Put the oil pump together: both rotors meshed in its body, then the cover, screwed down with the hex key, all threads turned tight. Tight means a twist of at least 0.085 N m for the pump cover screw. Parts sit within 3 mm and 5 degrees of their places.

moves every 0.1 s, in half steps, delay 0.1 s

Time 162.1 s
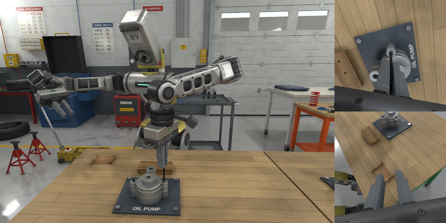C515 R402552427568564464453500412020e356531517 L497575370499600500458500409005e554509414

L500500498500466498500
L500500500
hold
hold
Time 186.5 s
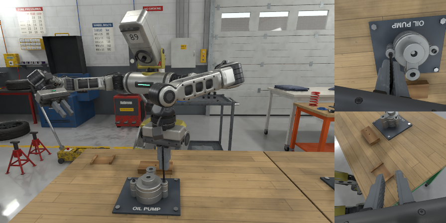C515 R402552427568564464453500412020e356532517 L498578371500600500408500539005e556513413

L502500498500592500500
L503500496500604500500
L501500496500606500500
L501500496500606500500e500502500
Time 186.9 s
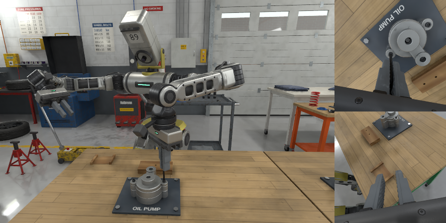C515 R402552427568564464453500412020e356532517 L499578370501600500454500589005e556514413

L501500496500602502500
L498500498500578502500
L498500500500550500500
L498500500500538500500
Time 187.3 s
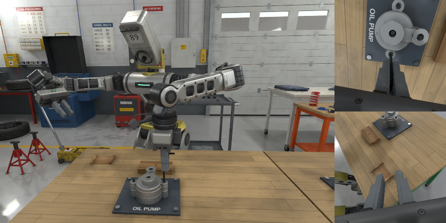C515 R402552427568564464453500412020e356532517 L499578370500600500518500598005e556515413

L498500500500536500500
L498500500502536500500
L498500500502540500500
L498500500500564502500e500498500
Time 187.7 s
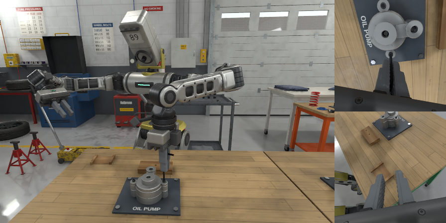C515 R402552427568564464453500412020e356532517 L499578369501600500545500589005e556516413

L498500500500588502500
L498500500500574500500
L498500500502550500500
L498500500502538500500
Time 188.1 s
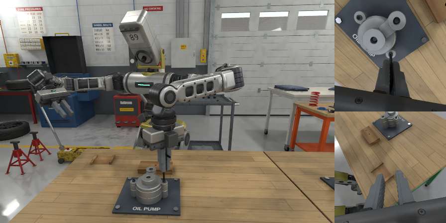C515 R402552427568564464453500412020e356532517 L499578369500600499584500555005e556516413

L498500502500536500500
L498500502500536500500
L498500502500538500500
L498500502502552500500
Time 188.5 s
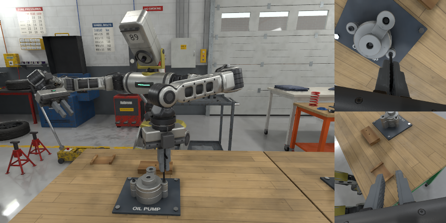C515 R402552427568564464453500412020e356532517 L498578369500600499596500529005e556517412

L498500502502566500500e498498500
L498500502502564500500
L498500502500554500500
L500500502500536500500
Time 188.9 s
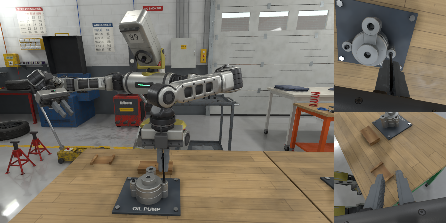C515 R402552427568564464453500412020e356532517 L498578369500600500599500485005e555517412

L500500502500520500500
L500500502502514500500
L500500502502512500500
L500500500500496500500
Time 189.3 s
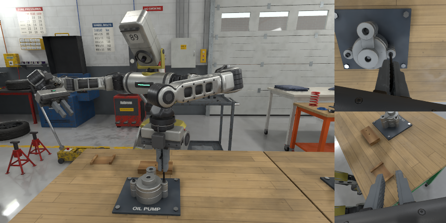C515 R402552427568564464453500412020e356532517 L498578369500600500595500470005e555517412

hold
hold
hold
hold
L500500500500516500505
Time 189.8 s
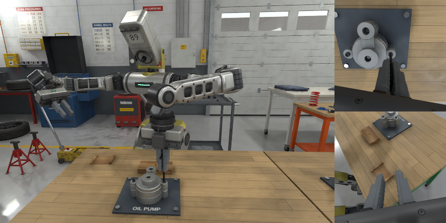C515 R402552427568564464453500412020e356532517 L498578369500600500596500472005e555517412

L498500502500532500500
L500500502500524500500
L500500500500510500505
hold
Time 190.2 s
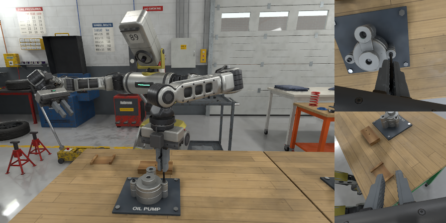C515 R402552427568564464453500412020e356532517 L498578369500600500591500459005e555518412

hold
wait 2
L500500502498520500500
L500500502498534500500
L500500500500524500505
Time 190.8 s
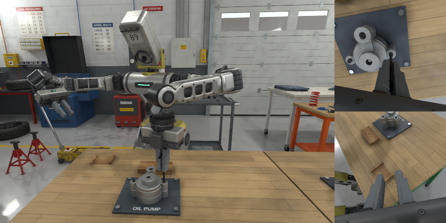C515 R402552427568564464453500412020e356532517 L497578369500600499589500454005e556518412

L500500500500510498505
hold
hold
L500500500500502500505
